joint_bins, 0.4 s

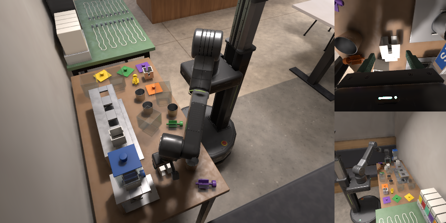R joints -54 67 51 -8 74 -33, 508 458 88, 0 -24 -97, 100 0 0, 82. Torso joints 475. Base. Camera 652 853 912, -24 -61 -76, -92 39 -1

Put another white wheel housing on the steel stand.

118 158 79 108 187 136 189 128 128 128 128
